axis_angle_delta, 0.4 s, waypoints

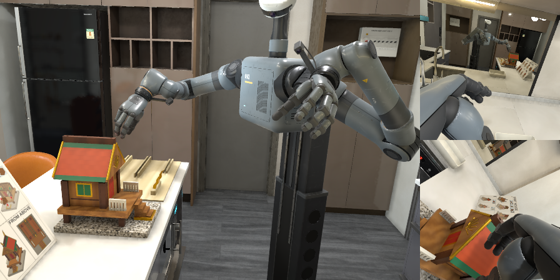R 577 -118 1198, 37 -15 -92, 58 81 10, 44, tips 16 16 124, 26 77 125, 6 77 125, -13 40 67. L 331 492 1362, 75 -3 -66, -15 -98 -13, 96, tips 17 13 122, 29 -106 123, 6 -107 125, -18 -107 121. Base. Camera 733 1045 1493, -37 -89 -27, -93 37 3

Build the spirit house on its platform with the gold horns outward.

right position: -10.9 -5.9 -9.9; rotation: 0.18 -0.25 -0.95 10.7; gripper: 4.4; thumb: 0.0 -0.1 0.0; index: 0.0 0.0 0.0; middle: 0.0 0.0 0.0; ring: 0.0 0.0 0.0
left position: 0.0 0.0 0.0
base: 0.0 0.0 0.0
